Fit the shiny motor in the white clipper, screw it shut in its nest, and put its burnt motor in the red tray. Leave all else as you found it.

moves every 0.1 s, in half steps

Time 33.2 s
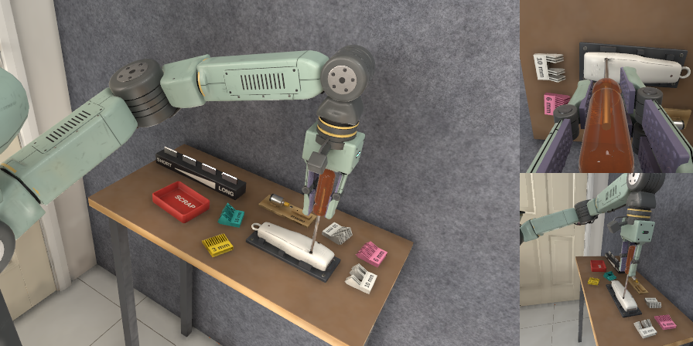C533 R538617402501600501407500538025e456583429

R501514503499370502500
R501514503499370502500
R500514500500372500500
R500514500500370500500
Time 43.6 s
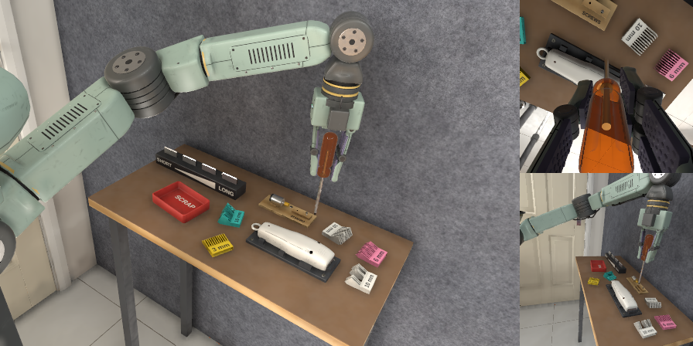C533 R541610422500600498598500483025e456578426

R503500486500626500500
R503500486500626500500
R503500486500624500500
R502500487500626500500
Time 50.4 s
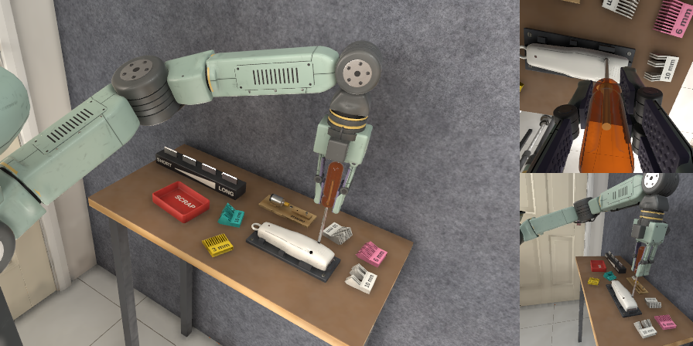C533 R543618409499600499588500453025e458581426

R500500500500618500500
R500500500500620500500
R500500500500620500500
R500500500500616500500
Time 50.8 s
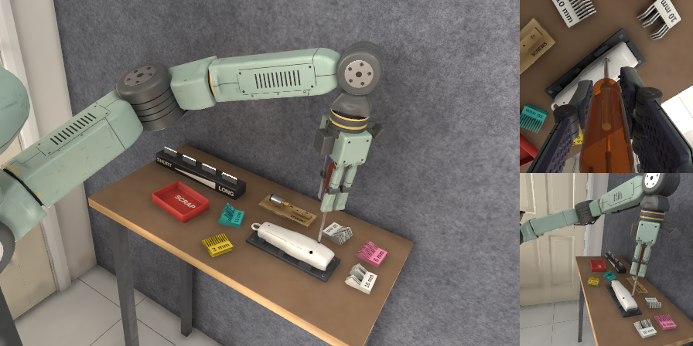C533 R543618410498600500523500403025e460584427

R501500498500618500500
R501500498500618500500
R500500500500620500500
R500500500500618500500
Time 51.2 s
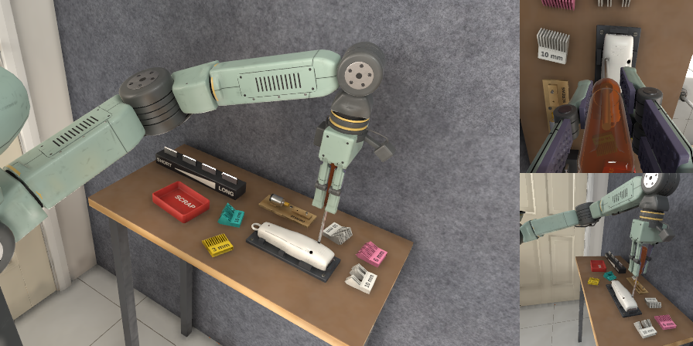C533 R543618409498600501442500418025e460586427

R500500500500618500500e497496501
R500500500500618500500
R500500500500618500500
R500500500500618500500
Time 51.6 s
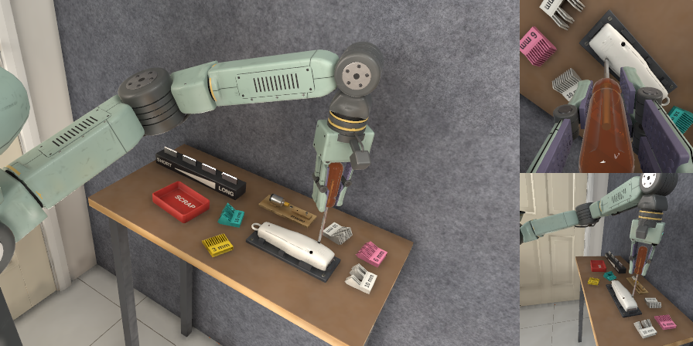C533 R543618409500600502401500489025e460586428

R500500500500618500500
R500500500500620500500e494496504
R500502500500608500500
R500508500500562500500e494496504
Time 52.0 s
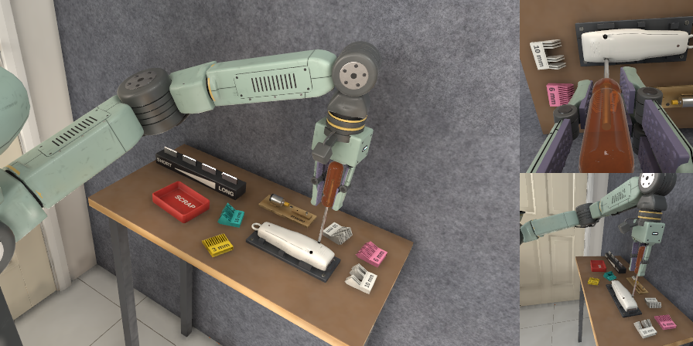C533 R543618409501600502425500566025e459587428

R500514500500506500500
R500514500500446500500
R502514501497400501500
R501514503497378501500
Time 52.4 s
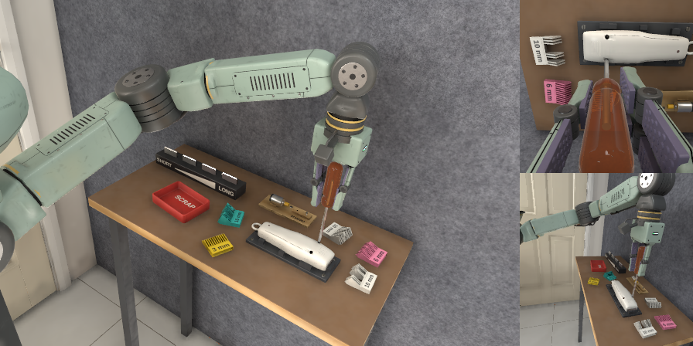C533 R543618409501600502410500544025e459585428

R502514501497372501500
R500514500499370502500
R500514500499372502500
R500514500499370502500
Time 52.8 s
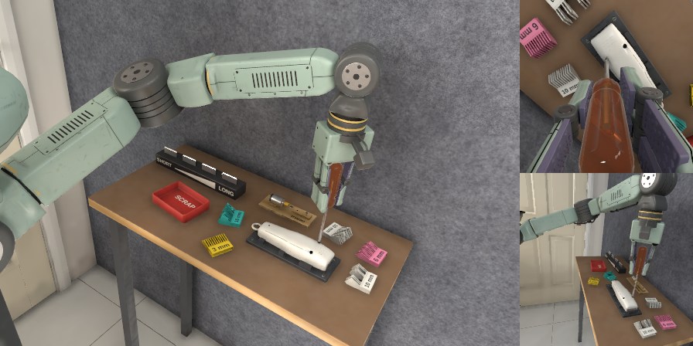C533 R543618409500600502409501458025e458582427

R500514500497370501500e500500500
R500514500497372501500e502502501
R500514500497372501500
R502514501497370501500
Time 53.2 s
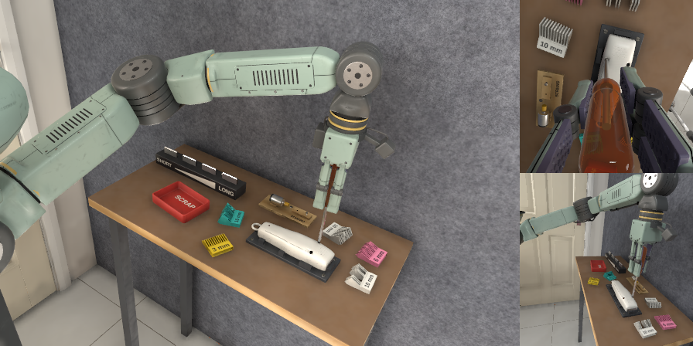C533 R543618409499600501476501403025e458580426

R502514501497370501500
R502514501499370502500
R500514500500372500500
R500514500500372500500e492492503
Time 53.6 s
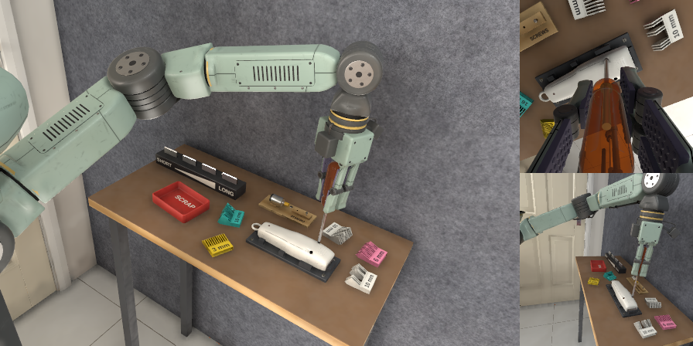C533 R543618409499600499561500421025e457576425

R500514500498372499500e496502507
R502514501497370501500e495504506
R502514501497372501500e496502504
R502514501499368502500e498510508
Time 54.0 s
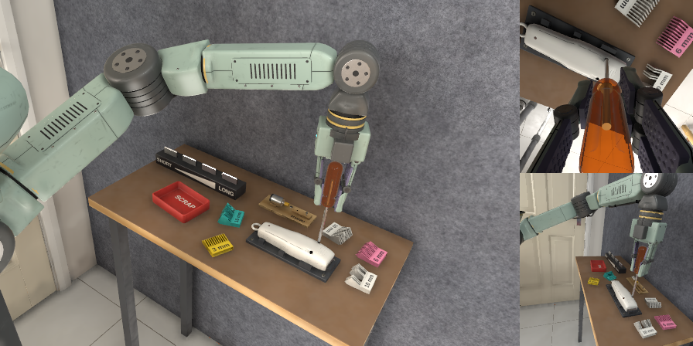C533 R543618409500600498600500499025e456576425

R502514501500372500500e496508507
R502514501500368500500
R502514501500378500500
R502514501500420500500
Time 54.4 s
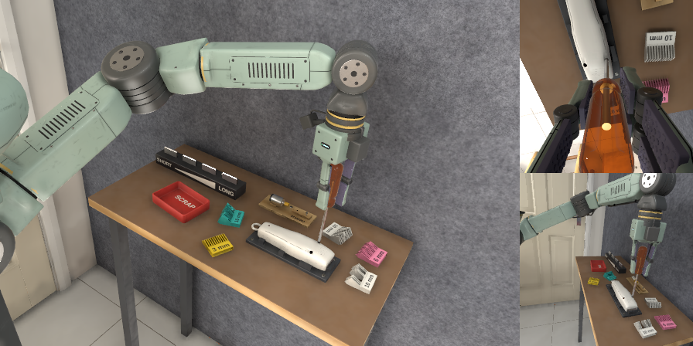C533 R543618409501600499565500576025e455574425

hold
hold
hold
R502506501500544500500
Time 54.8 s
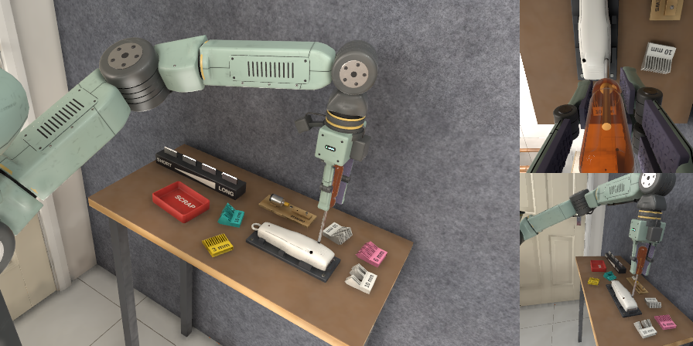C533 R543618409502600500555499584025e454573424

R502500501500590500500
R502500501500614500500
R500500500500618500500
R500500500500620500500
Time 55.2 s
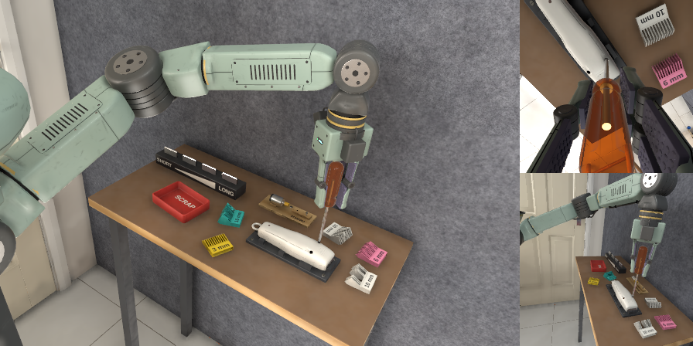C533 R543618409501600499596500527025e456577426

R500500500500618500500
R500500500500620500500
R500500500500620500500
R500500500500620500500
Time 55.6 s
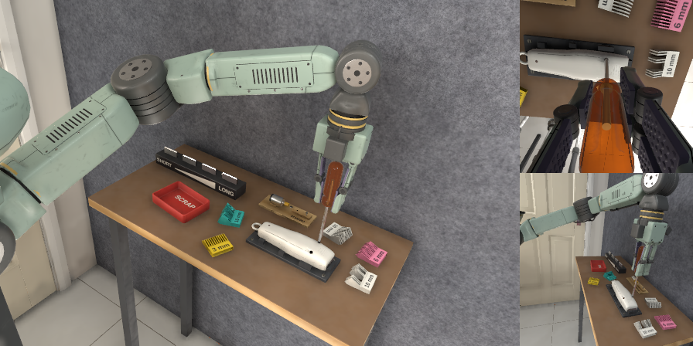C533 R543618409499600499584500446025e458581426

R500500500500620500500
R500500500500618500500
R500500500500618500500
R500500500500618500500
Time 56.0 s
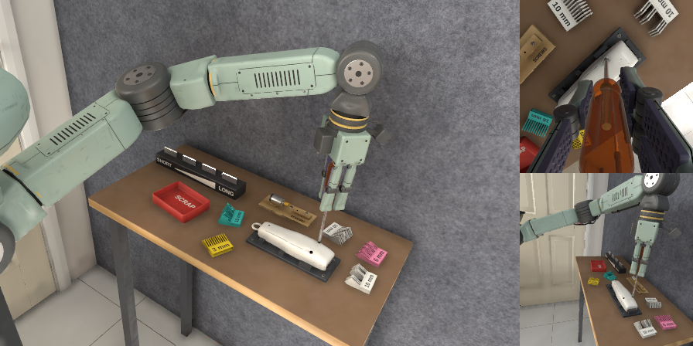C533 R543618410498600500515500401025e459584427

R501500498500620500500
R500500500500618500500
R498500499500616500500
R500500500500618500500
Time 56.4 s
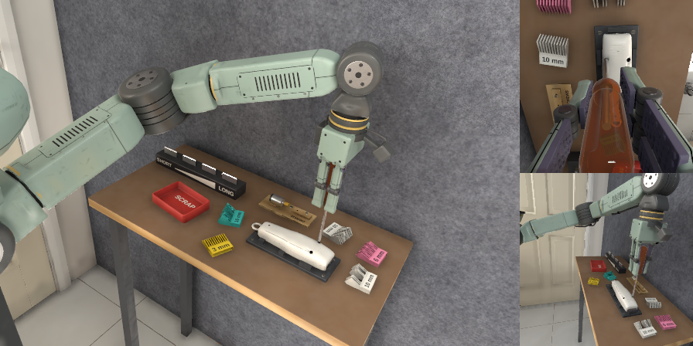C533 R543618409499600501436500423025e460586427

R500500500500618500500
R500500500500620500500e496496503
R500500500500620500500
R500500500500620500500
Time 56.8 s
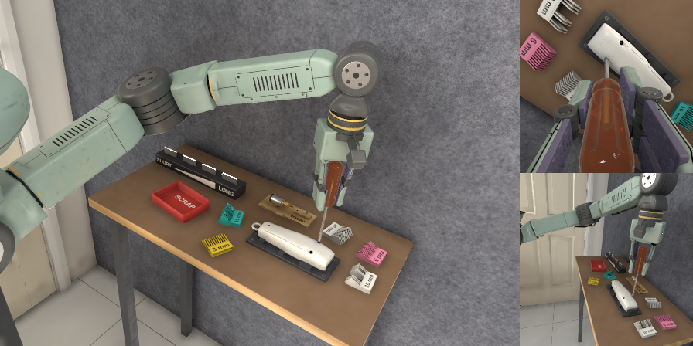C533 R543617409500600502400500497025e460586428

R500500500500620500500
R500500500500620500500
R500502500500610500500e495492502
R500508500500564500500
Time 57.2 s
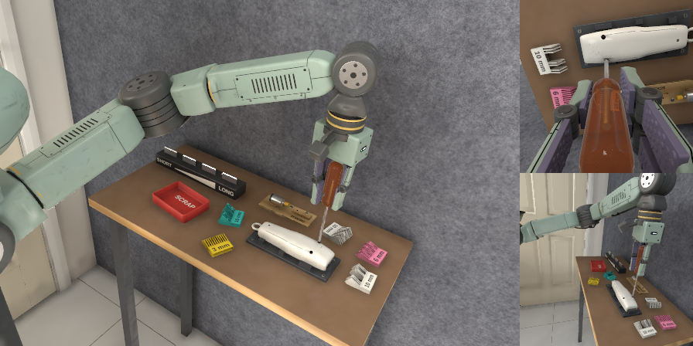C533 R543618409501600501430500572025e459587428

R500512500500506500500
R500514500499446502500
R502514501499400502500
R500514500499376502500
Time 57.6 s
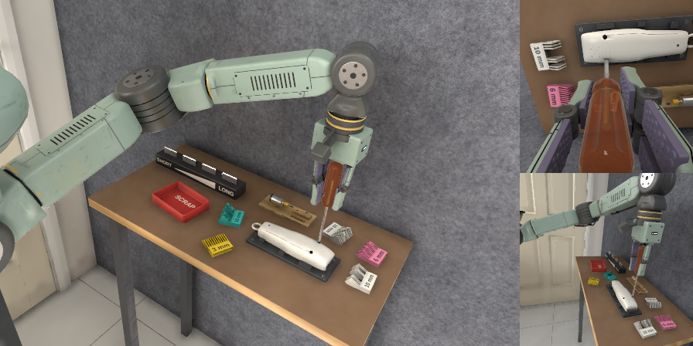C533 R543618409501600502414500551025e459585428

R500514500499372502500
R500514500497370501500
R502514501497370501500
R502514501497370501500
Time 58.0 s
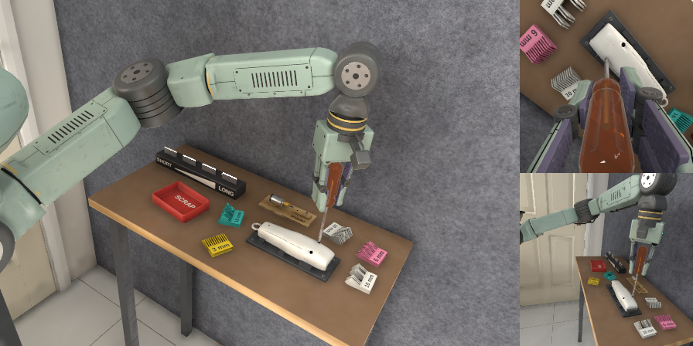C533 R543618409500600502406501465025e458582427

R502514501499372502500
R500514500499372502500
R500514500500370500500
R500514500498370499500
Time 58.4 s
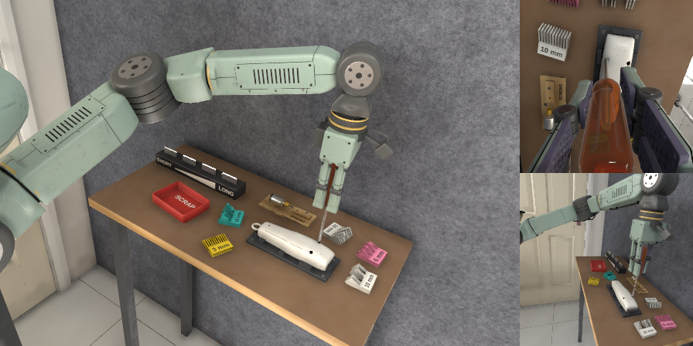C533 R543618409499600501468501405025e458579425

R500514500497372501500
R502514501497368501500
R502514501499368502500
R500514500499368502500e497506505
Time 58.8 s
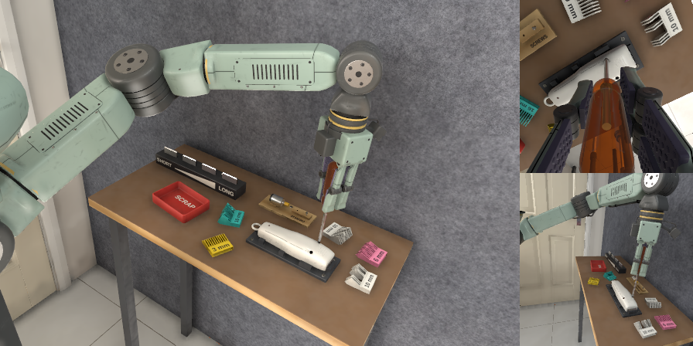C533 R543618409499600499554500416025e457575424

R500514500500372500500e496510509
R500514500497374501500e496508509
R502514501497368501500e498510508
R502514501497368501500e497510510
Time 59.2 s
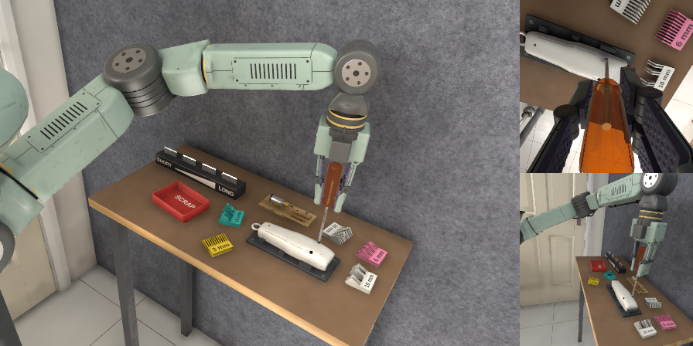C533 R543618409500600499599500489025e456576425

R500514500499370502500e496502504
R500514500500372500500e496506507
R500514500500378500500e497506505
R502514501497420501500
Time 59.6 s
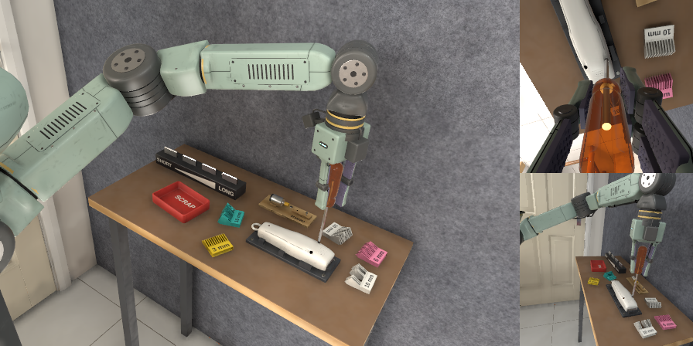C533 R543618409502600500572499570025e455576426

R502514501497466501500
hold
hold
R502506501499544502500
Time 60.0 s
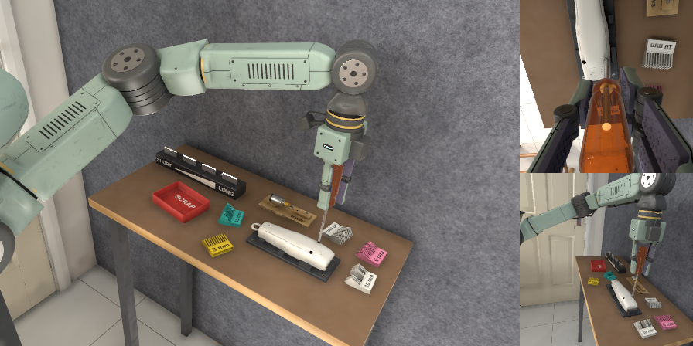C533 R543618409502600500561499579025e455576426

R502500501499592502500
R500500500498614499500
R498500499498616499500
R500500500500618500500
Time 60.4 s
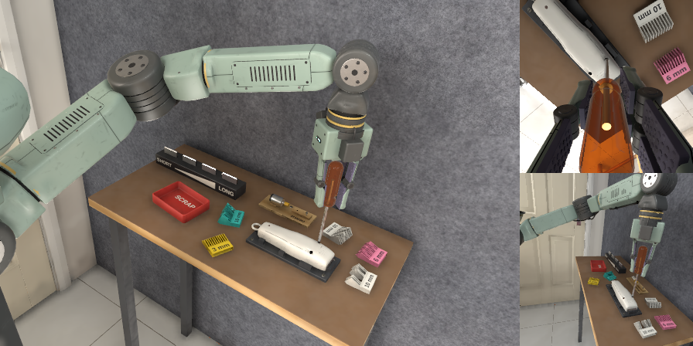C533 R543617409501600498598500519025e457579427

R503500499500620500500
R500500500500618500500
R500500500500618500500
R500500500500618500500
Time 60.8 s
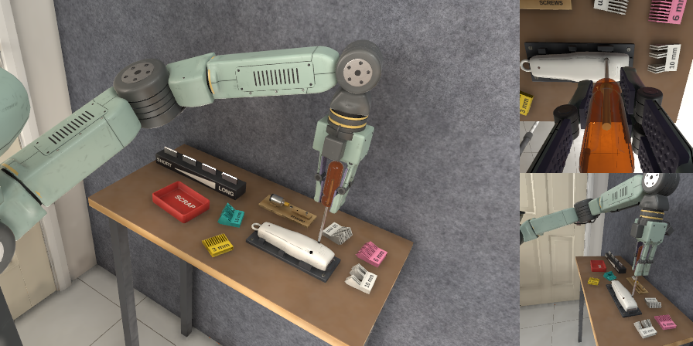C533 R543617409499600499579500438025e459582426

R500500500500618500500
R500500500500616500500
R500500500500618500500
R500500500500618500500
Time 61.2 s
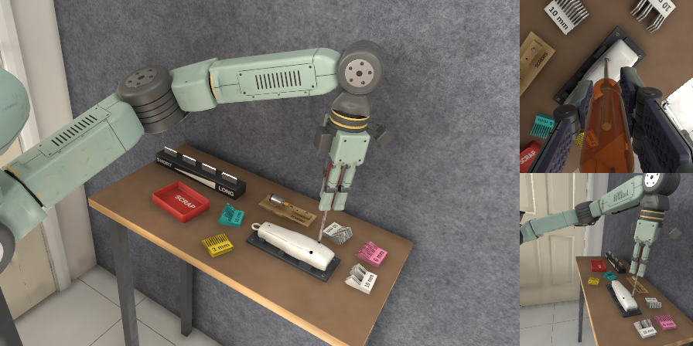C533 R543617410498600500507500400025e460585426

R500500500500620500500
R500500500500618500500
R501500498500620500500
R500500500500620500500e495496502
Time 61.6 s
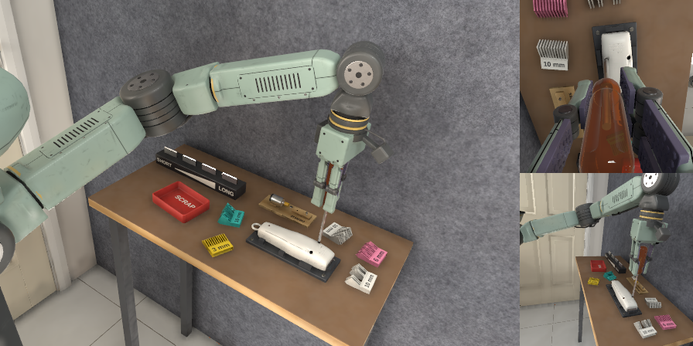C533 R543617409499600501429500429025e461587427

R500500500500618500500
R500500500500618500500
R500500500500620500500
R500500500500622500500
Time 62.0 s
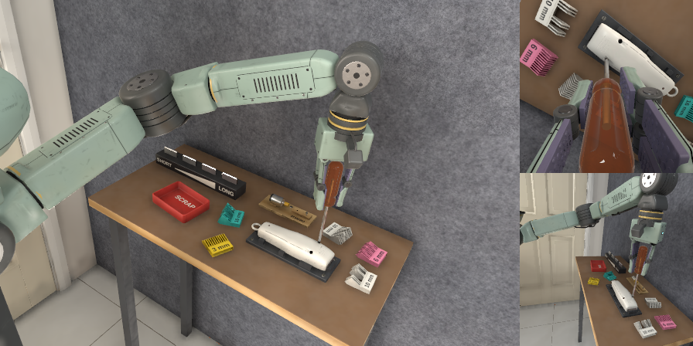C533 R543617409500600502400500506025e460587428

R500500500500620500500e494494504
R500500500500618500500
R500500500500610500500
R500508500500562500500
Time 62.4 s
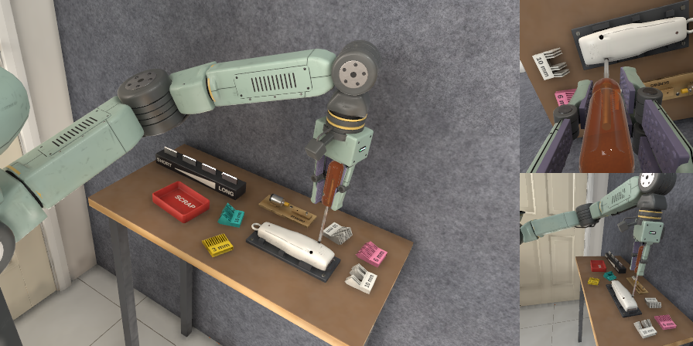C533 R543617409502600501437500578025e459587428

R500514500500506500500
R500514500500444500500
R500514500497400501500
R502514501497376501500
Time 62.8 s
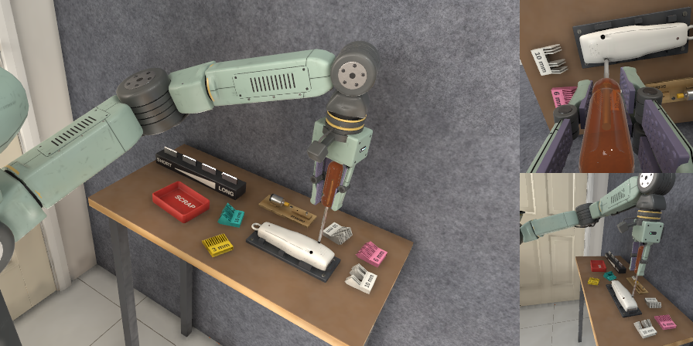C533 R543618409502600502419500558025e459586428

R502514501497372501500
R502514501497372501500
R500514500497370501500
R500514500499370502500
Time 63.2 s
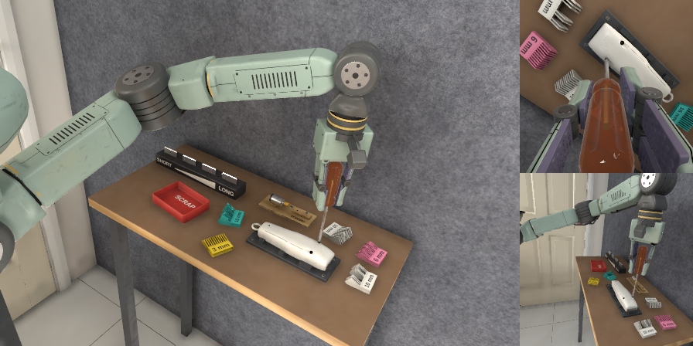C533 R543617409500600502404501474025e459583427

R500514500499372502500
R502514501497368501500
R500514500497368501500
R502514501497370501500
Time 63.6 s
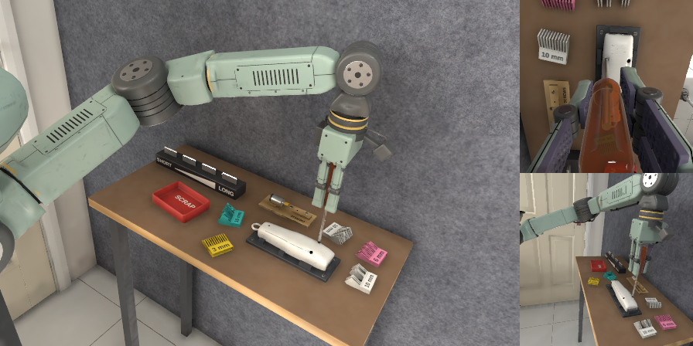C533 R543617409499600501460500408025e458580426

R501514498499372502500
R500514500499370502500
R500514500500368500500
R502514501498370499500
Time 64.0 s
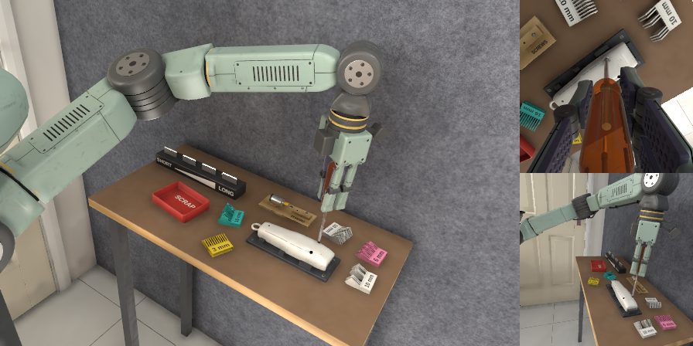C533 R543617409499600500546500411025e457577425

R502514501497370501500e493492501
R502514501497372501500e498508508
R500514500500372500500e496508509
R502514501500370500500e495504506
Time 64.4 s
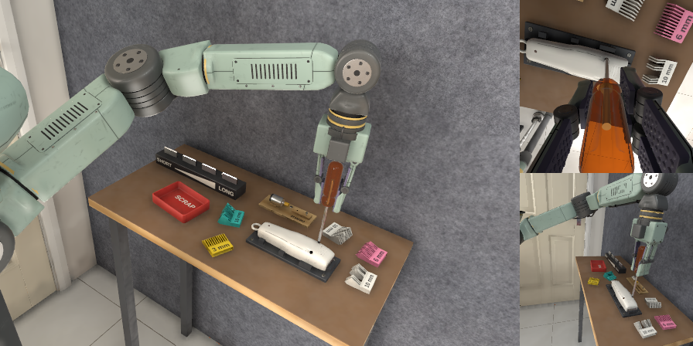C533 R543617409500600499598500480025e456576425

R502514501498368499500e496508509
R502514501497370501500e498510508
R502514501500380500500e496500504
R502514501500420500500
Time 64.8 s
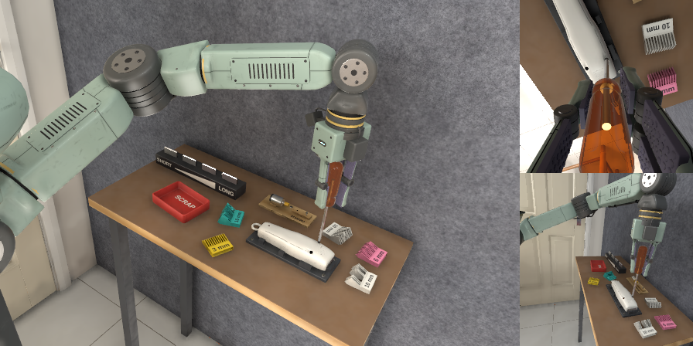C533 R543617409501600499578500563025e455576426

R502514501500466500500
hold
hold
R502506501499544502500
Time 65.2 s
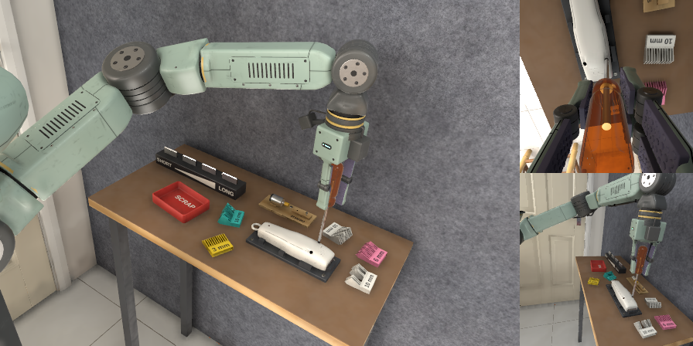C533 R543617409501600499568499573025e455575425

R502500501499592502500
R500500500500616500500
R500500500498620499500
R500500500500616500500
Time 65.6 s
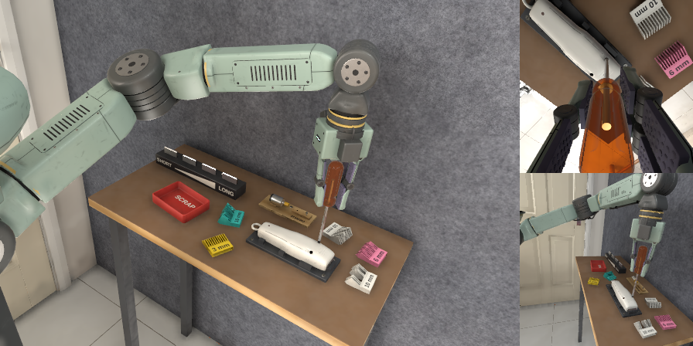C533 R543617409500600498600500510025e457579426

R500500500500620500500
R500500500500618500500
R500500500500616500500
R500500500500620500500
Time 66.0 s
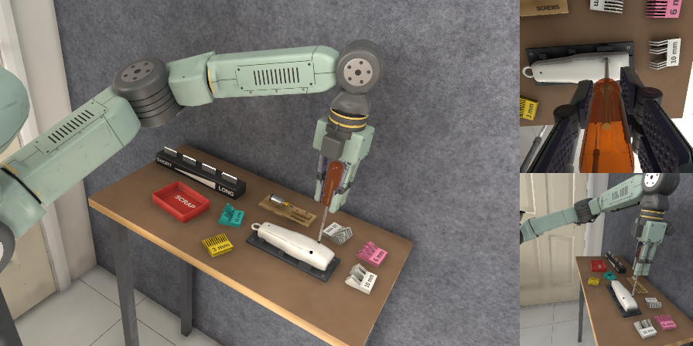C533 R543617410499600499574500432025e459582426

R500500500500620500500
R500500500500620500500
R501500498500618500500
R501500498500618500500
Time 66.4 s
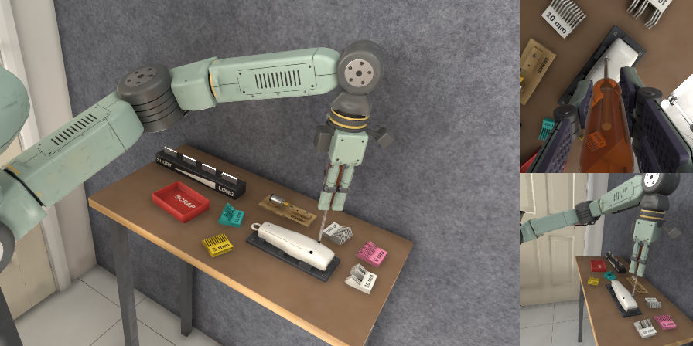C533 R543617409498600500498500400025e460584427

R500500500500620500500
R500500500500620500500
R500500500500618500500
R500500500500618500500e497496501
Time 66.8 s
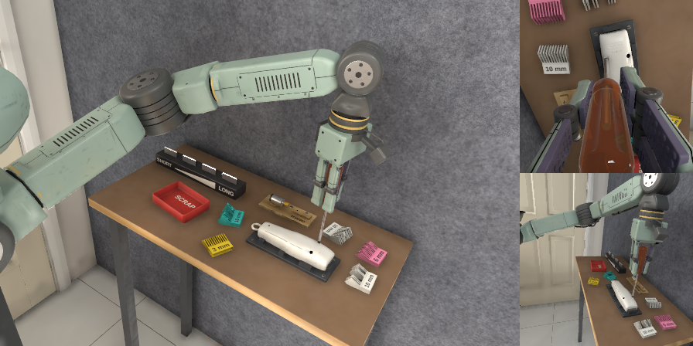C533 R543617409499600502423500436025e461586427

R500500500498618499500
R500500500498618499500
R500500500500620500500
R500500500500618500500
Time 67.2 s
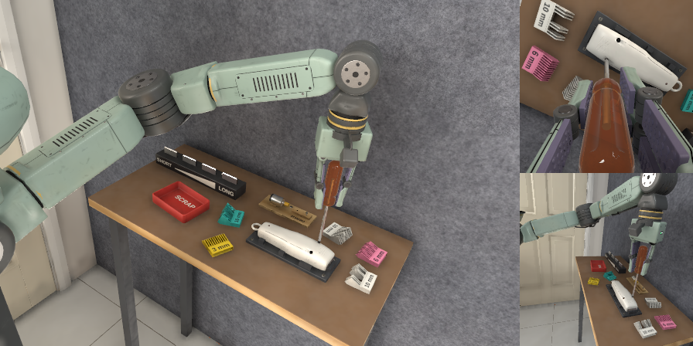C533 R543617409500600502401500515025e460587428

R500500500500620500500e496496503
R500500500500620500500e493490501
R500500500500610500500
R500508500500564500500
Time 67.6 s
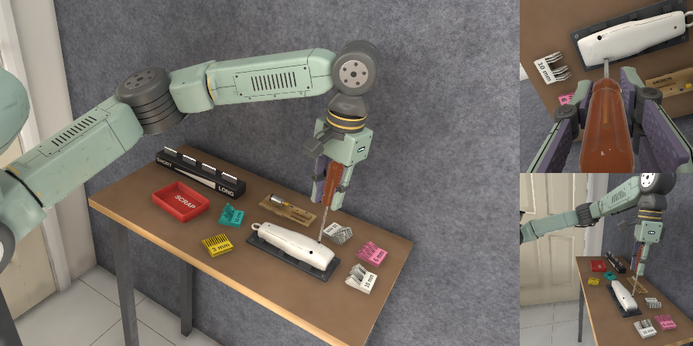C533 R543617409501600501443500582025e459586428

R500514500500508500500
R500514500500444500500
R500514500499400502500
R501514503497378501500
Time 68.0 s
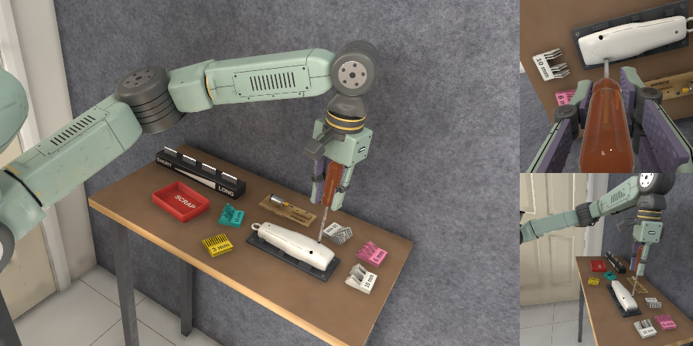C533 R543617409502600502424500565025e459586428

R502514501497372501500
R502514501497372501500
R500514500499370502500
R500514500499370502500
